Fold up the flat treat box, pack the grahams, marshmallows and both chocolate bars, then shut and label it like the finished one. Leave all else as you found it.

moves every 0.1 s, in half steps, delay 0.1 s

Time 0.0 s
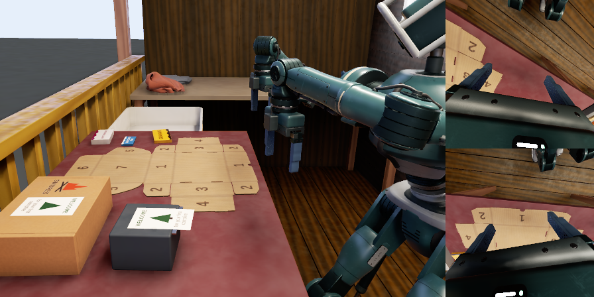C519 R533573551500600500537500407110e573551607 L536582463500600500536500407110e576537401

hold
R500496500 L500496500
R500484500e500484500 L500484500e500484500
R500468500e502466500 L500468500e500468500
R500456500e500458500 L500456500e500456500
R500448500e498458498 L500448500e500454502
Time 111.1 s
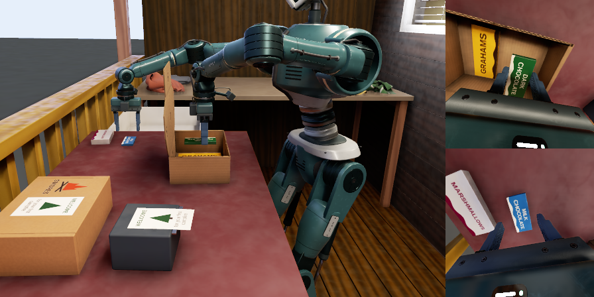C519 R406606608500600500600500509069e472530638 L486592530500600500506500400044e523512469

L498592500e487544513
L500594500
L500576500
L500550500
L500530500
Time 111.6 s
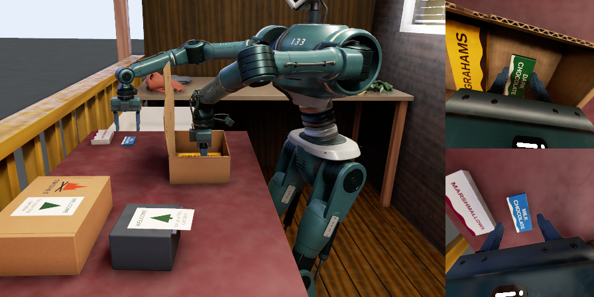C519 R406606608500600500600500509069e472530638 L486614530501600500506500400044e520524472

L498516500
L498508500500498500515
L500500500
L500498500500500500500
hold
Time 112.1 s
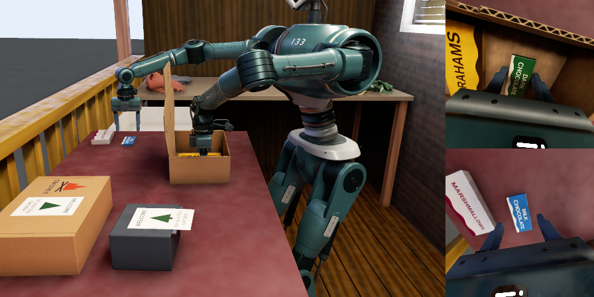C519 R406606608500600500600500509069e472530638 L486617530500600500507500400057e520527473

hold
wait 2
L502484500
L502466500
L500438500
L500414500e509444489
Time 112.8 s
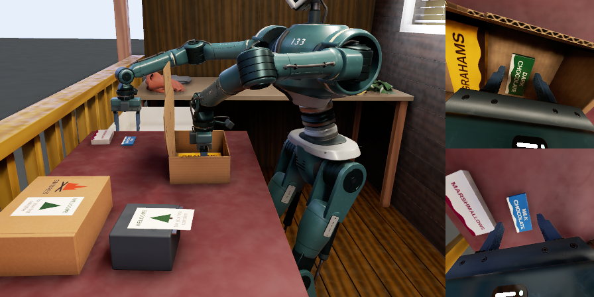C519 R406606608500600500600500509069e472530638 L486613530500600500507500400059e520525472

L500402500
L502404500
L502428500
L500454500
L500480500
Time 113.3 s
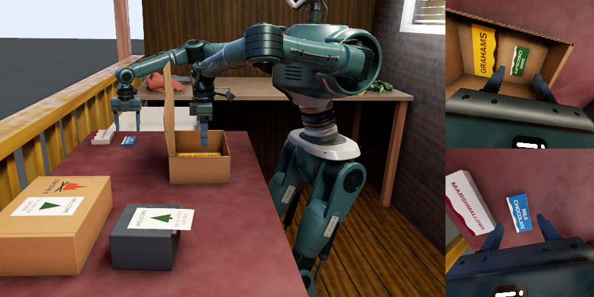C519 R407606608500600500600500509069e472530638 L486590530500600500507500400059e523512469

L500494500
hold
hold
R504512496e498500496
R506528494e500504494
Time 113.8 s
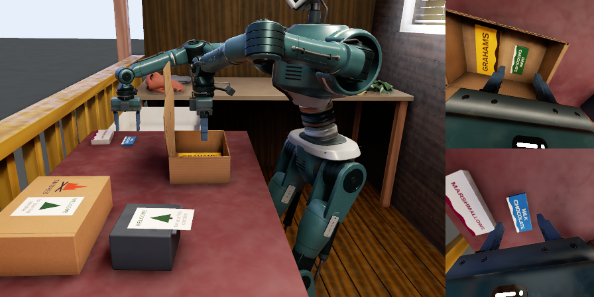C519 R406606608500600500600500509069e472530638 L486587530500600500507500400059e523511469

R504536494
R500538498
R500534500
R500526500500500500497
R500516500
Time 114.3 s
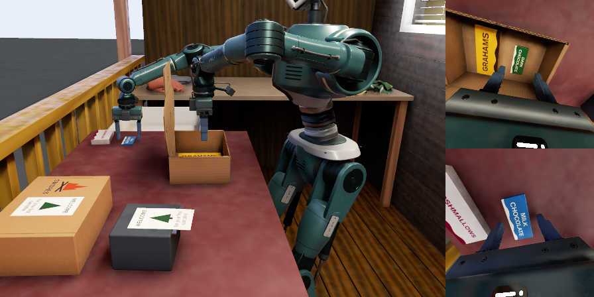C519 R407615607500600500600500509069e472534635 L486587530500600500507500400059e523511469

R500510500500500500497
R500504500500500500497
hold
R500500500500500500497
hold
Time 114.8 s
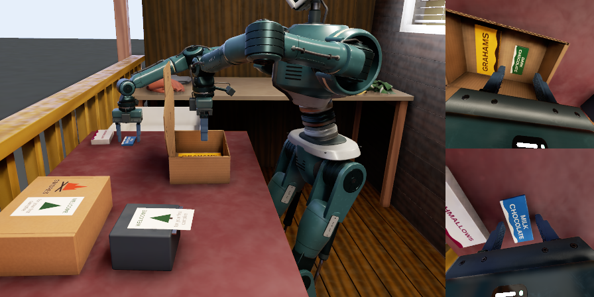C519 R407617607500600500600500509060e472535634 L486587530500600500507500400059e523511469

R500500500500500500497
hold
R500500500500500500497
hold
R500500500500500500497
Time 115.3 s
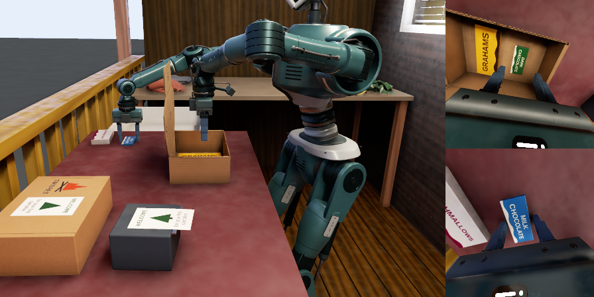C519 R407617607500600500600500509054e472535634 L486587530500600500507500400059e523511469

hold
R500500500500500500497
hold
R500500500500500500497
hold
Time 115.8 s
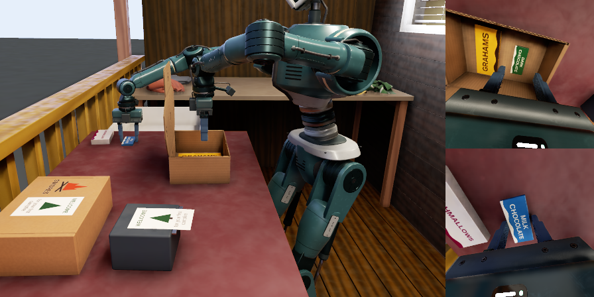C519 R407617607500600500600500509046e472535634 L486587530500600500507500400059e523511469

R500500500500500500497
hold
R500500500500500500497
hold
R500500500500500500497
hold
R500494500 L504500496
R500482500 L509500485500498500500
R500462500 L520498469500496500500
R500436500 L535498449500494500500e535488455
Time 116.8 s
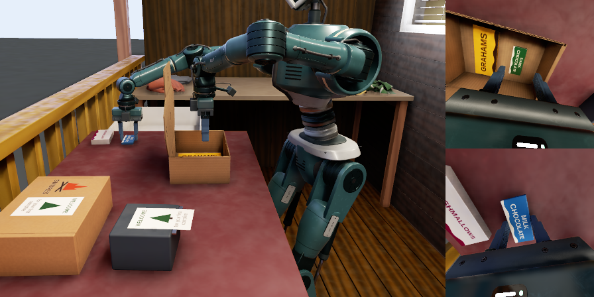C519 R407615607500600500600500509044e472534635 L487587528500600500508500400059e524510468

R500414500 L545498433500492500500e550486440
R502400498 L553498422500488500500e563488431
R516404501498506500500 L558498414500488500500
R542424503498516500500e522454555 L560498412500488500500
R569450507500526500500e531464568 L560498414498488500500
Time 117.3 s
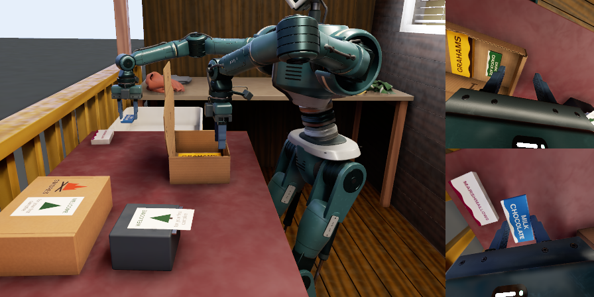C519 R409592607500600500600500505044e474524642 L501587508500600501517501401059e539508451

R585478508500534498500e537480572 L558498414498488500500
R593498510500538498500e541490569 L558498412500490498500
R597504507500538498500e543498565 L558500412500490498500
R597502507500538498500e544502561 L558498414500488500500
R597500509498538498500e546502557 L560498414498488500500
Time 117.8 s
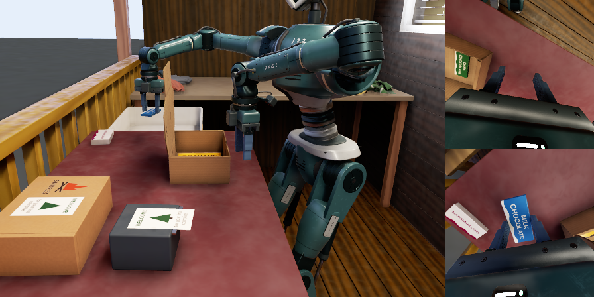C519 R433587609499600500597501474044e484518660 L516586485500600500527500404059e565510436

R597502509498538498500 L556498416498488498500
R595502507500538498500 L551498424500490498500
R593502506500538498500 L540500439500492500500
R592502504500538498500 L529500456498494500500
R588500498500538498500 L516498475
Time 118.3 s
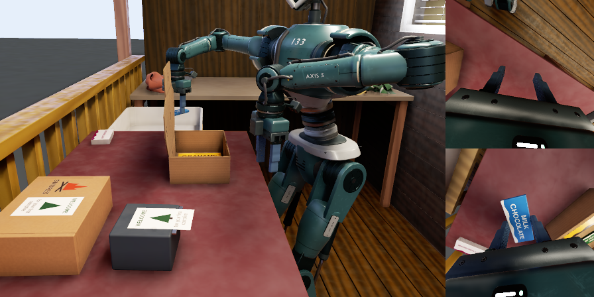C519 R458587611499600500582501442044e496520674 L530586466500600501536501407059e594517431

R581500486500538498500 L507498489
R570502471500538498500 L500500496
R557502454500538498500
R543500433500538498500e451480459
R530500414500538498500e429472433
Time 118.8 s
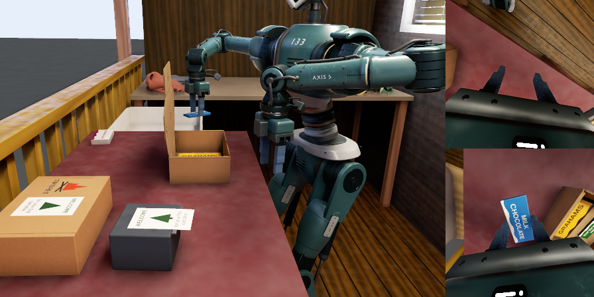C519 R477587603500600500557500418044e499522676 L531586463500600500537500407059e598519431

R517500401500536500500e420474411
R509500395500534500500e423476401
R506498391498534498500 L500500500
R504498391498534498500
R505500395500532500500
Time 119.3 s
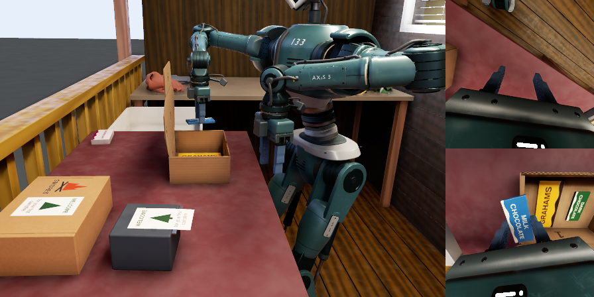C519 R481587576500600500528500404044e479515653 L531586463500600499537500407059e598519431

R503502404500530500500
R505504423498524500500e478496421
R503510456498514500500
R501514482
hold
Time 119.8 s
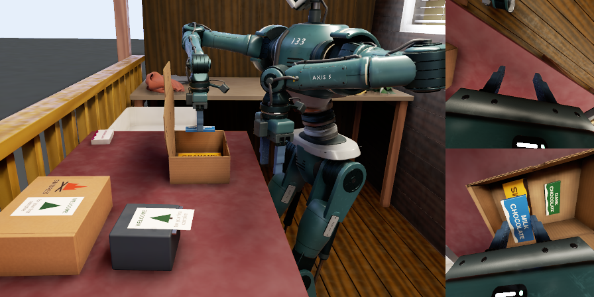C519 R482589557500600501507501400044e471514629 L531586463500600500537500407059e598519431

hold
R500498500
hold
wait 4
R498514500
R498530500
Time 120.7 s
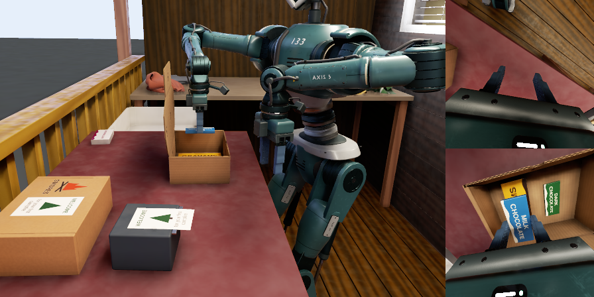C519 R482589557500600500508500400044e471515629 L531586463500600500537500407059e598519431

R498558500
R498578500
R500580502
R500566500e497530486
R500546500 L500498500
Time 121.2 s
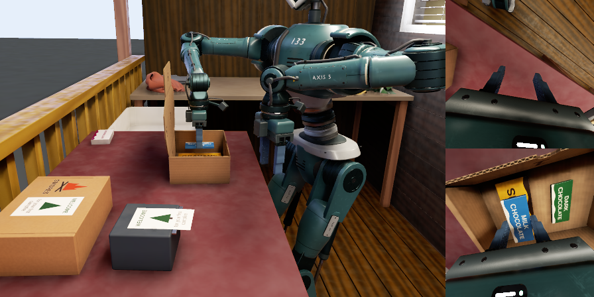C519 R481605557501600500507500400044e470524626 L531586463500600500537500407059e598519431

R500528500
R500516500
R500508500500502502515
R500502500
R500500500500500500500
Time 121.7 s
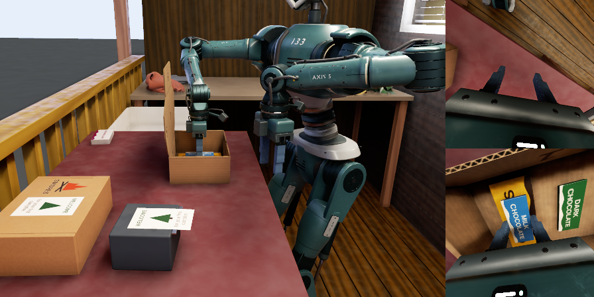C519 R481612557500600500507500400045e469527625 L531586463500600500537500407059e598519431

hold
L500500500
hold
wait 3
R500486500
R500470500
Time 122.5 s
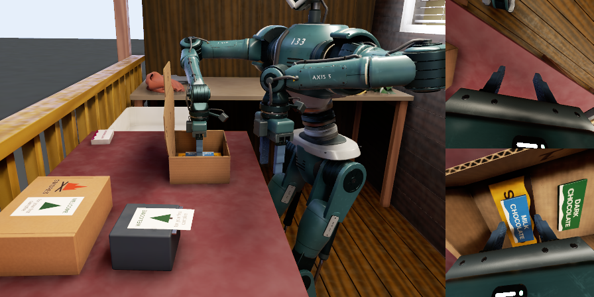C519 R481612557500600500507500400059e469527625 L531586463500600500537500407059e598519431

R500442500
R500420504
R496410522500496500500e510448533
R491414545502492500503
R483436571502488500500
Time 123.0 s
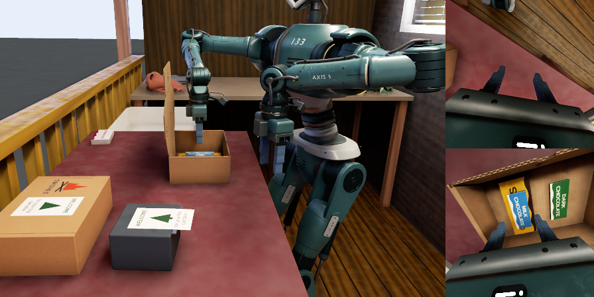C519 R481596559500600500508500400059e471518630 L531586463500600500537500407059e598519431

R479464594502486500504
R473484606502484500500
R474492610502482500500
R474496608504482502500e561506600
R474496608504484502504
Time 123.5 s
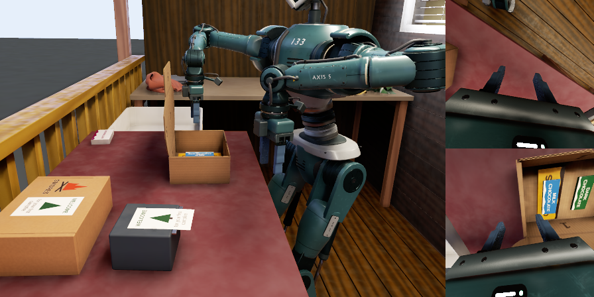C519 R475586583499600501522501402064e481516656 L531586463500600500537500407059e598519431

R474496608504484502500
R474496608504482500500
R474496608504482500500
R472496608502482502504
R474496608502482502500
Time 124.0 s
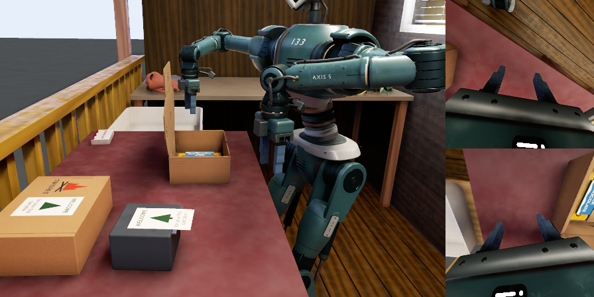C519 R468585612498600503537504407068e501521678 L531586463500600500537500407059e598519431

R474496608504482502500
R474496608504482502500
R472496608504482502504
R474496608504482502500
R473496606504482502500e541520511
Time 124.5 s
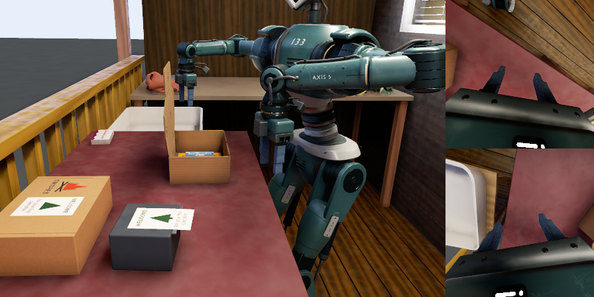C519 R461583641497600505551506414076e520528688 L531586463500600500537500407059e598519431

R473496606504484502500e531518508
R472494608504484502504e526516506
R474496608504482502500
R474496608502482502500
R474496608504482502500
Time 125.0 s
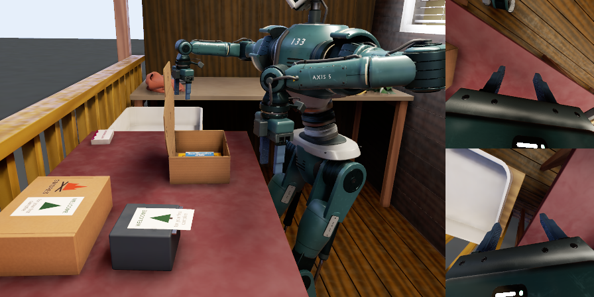C519 R454582670495600506564508424080e528532690 L531586463500600500537500407059e598519431

R472494608504482502504
R471494606504482502500
R471494606504482502500
R471496606504482502500
R471494604504484502503
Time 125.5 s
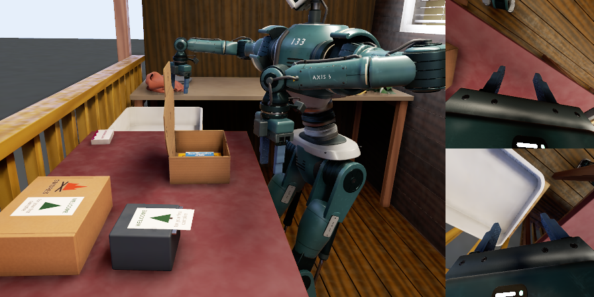C519 R447581699493600507575510435084e526530689 L531586463500600500537500407059e598519431

R474494592504486502500
R477494576504486502500
R482496559504488502500
R485498547502492502500
R490498527
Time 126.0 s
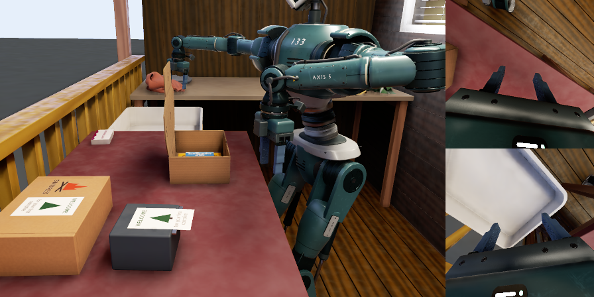C519 R442580722491599508583511446087e514526685 L531586463500600500537500407059e598519431

hold
hold
hold
hold
B499500506
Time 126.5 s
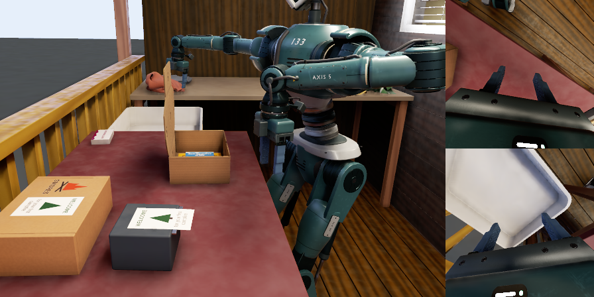C519 R440580725491599508584512447087e511525684 L531586463500600500537500407059e598519431

B497498517
B494497529
L500500500 B492496541
B490495551
B489493560
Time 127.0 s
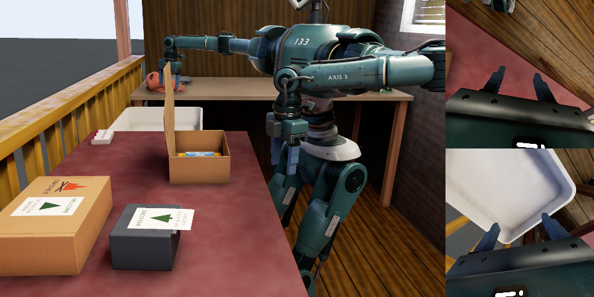C519 R430580716490599507588512454087e503525680 L541586462500600500544500410059e610519435

B487492567
B486492573
B486492577
B486492579
B486492578
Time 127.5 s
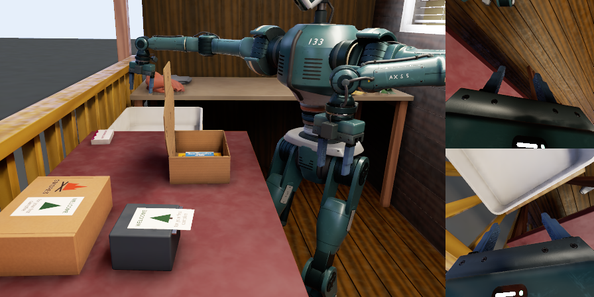C519 R401580680489599505597512477087e482525663 L573586462500600500565500424059e646519453

B486492575
B486492571
B487493566
B489494558
B491495548
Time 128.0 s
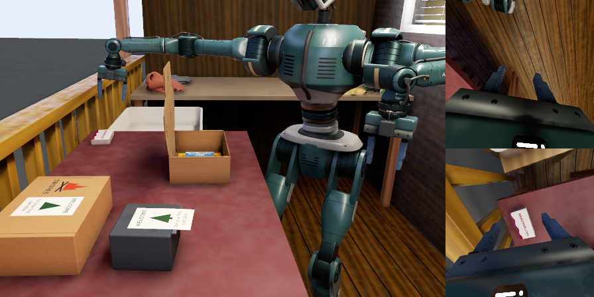C519 R382580634488599502599512504087e464525640 L606586471500600500583500445059e679519483

B493496537
B495497526
B498498514
hold
hold
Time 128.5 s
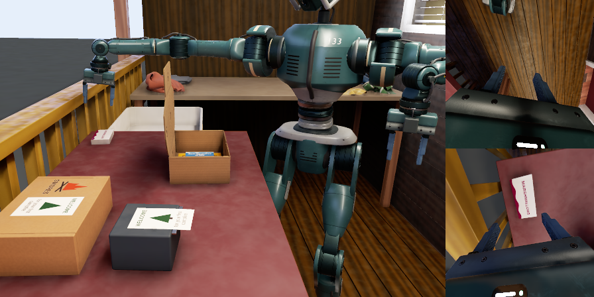C519 R377580612488599500598512517087e457525628 L620586478500600500590500456059e691519499

hold
hold
hold
hold
R501502510
R501502520500502500500
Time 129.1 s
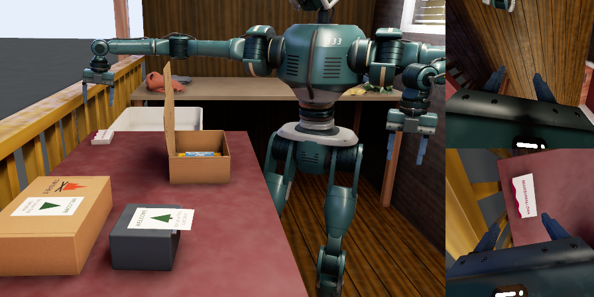C519 R377580612488599500598512517087e457525628 L620586478500600500590500456059e691519499

R502502524500504500500
R504502522
R503502514
hold
hold
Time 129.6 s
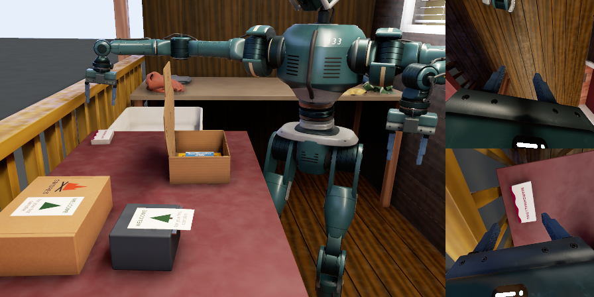C519 R378580617488599500598512515087e458525631 L620586478500600500590500456059e691519499

hold
R500508500e500508498 L500508500e500508500
R500524500e500524500 L500524500e500524500
R498540500e500538500 L500540500e500538500
R498550500e500544500 L500550500e500544500
R500552500e500544500 L500552500e500546498
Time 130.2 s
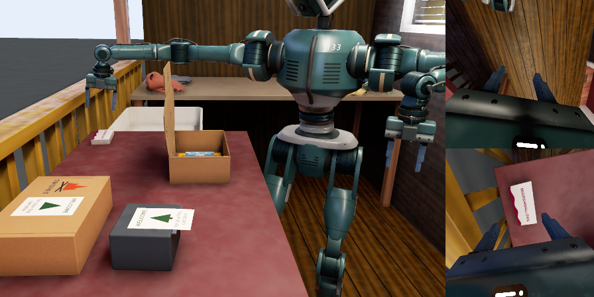C519 R378587617488599500598512515087e458530631 L620592478500600500590500456059e691523499

R500546500e500542500 L500546500e500544500
R500542500e500542500 L500542500e500542500
R500542500e500542500 L500540500e500542500
R500542500e500542502 L500542500e500542500
R500534500e500542502 L500536500e500540500
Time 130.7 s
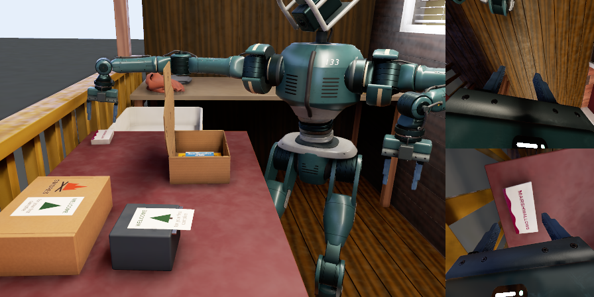C519 R378599617488599500598512515087e458541631 L620604478500600500590500455059e691535499

R500520500e500534500 L500520500e502532502
hold
L500500500
hold
hold
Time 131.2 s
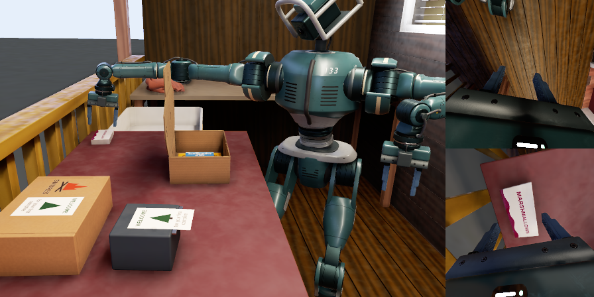C519 R378602617488599500598512515087e458548631 L620608478500600500590500456059e691541499

hold
R500514494
R499530488
R499542492502502500500
R500548498
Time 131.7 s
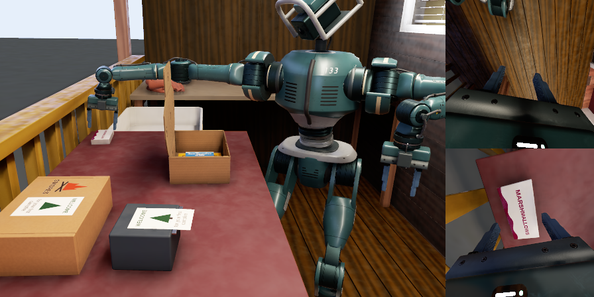C519 R378607615488599500598512515087e458548630 L620608478500600500590500456059e691541499

R500544502
R500536500498500500497
R500524500
R500512500500500502497
hold
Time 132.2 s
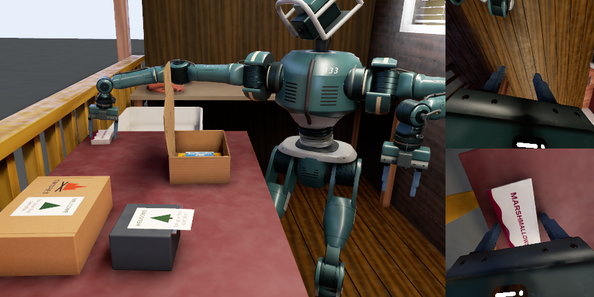C519 R378616615488599500598512514082e457549628 L620608478500600500590500456059e691541499

R496506500500500500497
hold
R496506500500500502497
hold
R496504500500500504497
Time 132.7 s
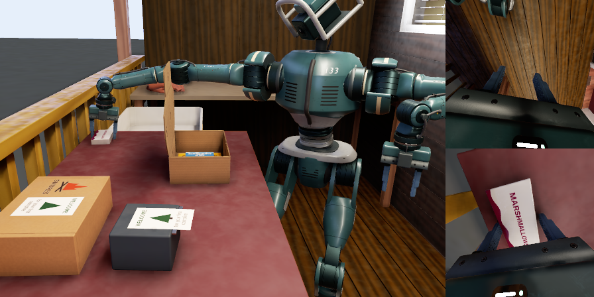C519 R378616615489599500598511514077e457549628 L620608478500600500590500456059e691541499

hold
R494504498500500502497
hold
R496504500500500502497
hold
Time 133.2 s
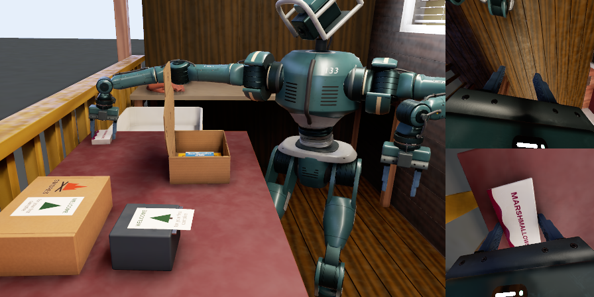C519 R378616615489599501598511514072e457549627 L620608478500600500590500456059e691541499

R496504500500500504497
R496504500500500502497
R496504500500500502497
R496504500500500502497
hold
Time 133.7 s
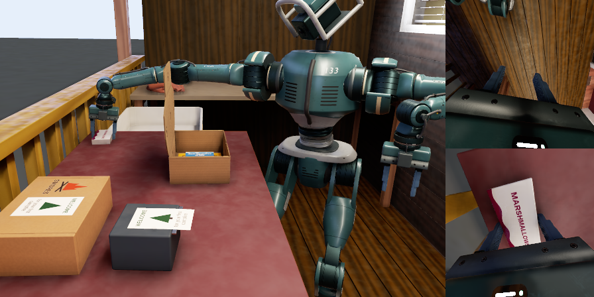C519 R378616615489599501598511515072e457549628 L620608478500600500590500456059e691541499

R496504500500500502497
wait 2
R496500500500500504497 L498496500
R496490500e502486504 L498486500e500486500
R496472500500500502500e500468500 L500470500e500468500
R500456500500500500497e500456500 L502456500e500456500
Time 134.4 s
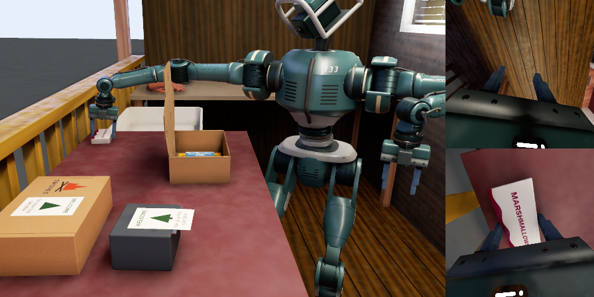C519 R378614615488599501598512515071e457548628 L620606478500600500590500456059e691541499

R500444500e502454504 L500446500e500454502
R500448500e502456506 L500450500e500456500
R500456500500500500497e502458504 L500456500e500458500
R500460500e500458502 L500460500e500460500
R500458500e500458500 L500460500e500458500
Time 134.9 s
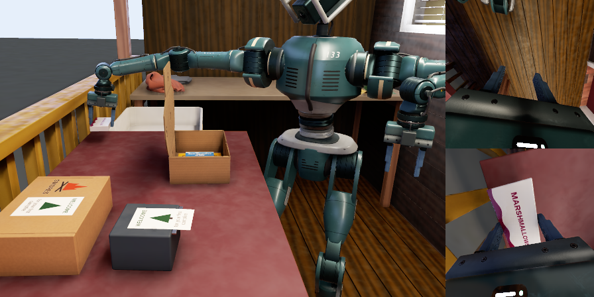C519 R378601615488599501598512515071e458537629 L620593478500600500590500456059e691529499

R500460500e500458500 L500462500e500458500
R500470500e500460498 L500470500e500460498
R500486500e500474498 L500486500e500474498
hold
hold
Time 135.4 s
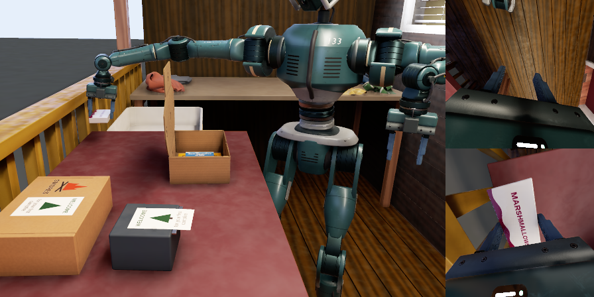C519 R378594615488599501598512515071e457527628 L620586478500600500590500456059e691519499

hold
hold
R500484500
R500470500
R500464498
R500468500
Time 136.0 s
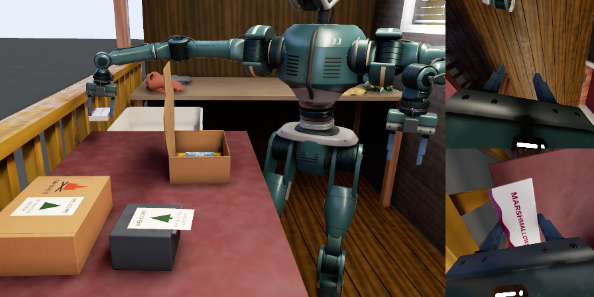C519 R378591615488599501598512515071e458526629 L620586478500600500590500456059e691519499

R500480500
hold
hold
hold
B500500497
B500501490
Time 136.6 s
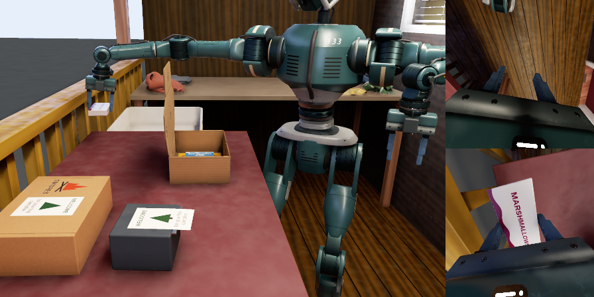C519 R378587615488599501598512515071e458526630 L620586478500600500590500456059e691519499

B500501480
B500502468
B500503458
B500504448
B500504440
